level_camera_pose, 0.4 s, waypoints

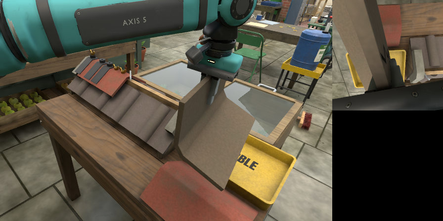R 119 267 476, -2 100 5, -86 -4 52, 12. Base. Camera 618, 4 55 84, 100 -6 0
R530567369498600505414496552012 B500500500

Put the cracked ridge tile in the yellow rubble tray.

R548572369515598514405518473000
